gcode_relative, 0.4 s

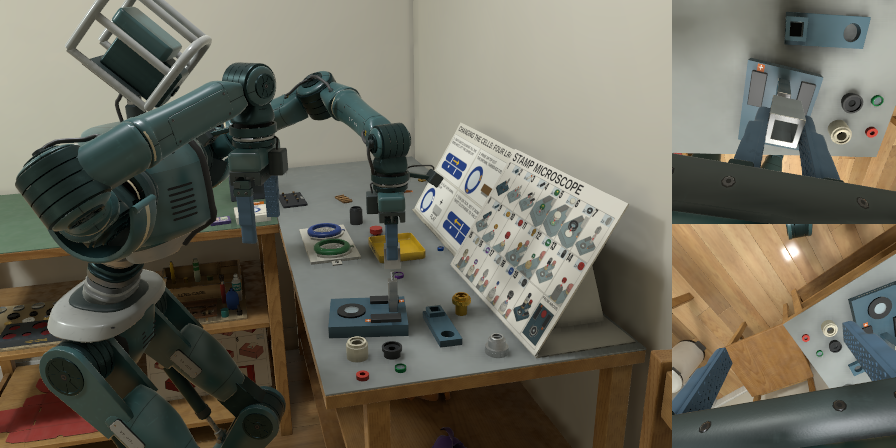R 343 -241 288, 0 -1 -100, 0 100 -1, 110. L 514 -9 152, -1 0 -100, 16 -99 0, 29. Base. Camera 659 -1148 616, -20 92 -33, 98 19 -5

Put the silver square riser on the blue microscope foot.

T2 G91 G1 X-1.3 Y1.6 Z-15.1 A0.0 B0.0 C0.0 S20.2
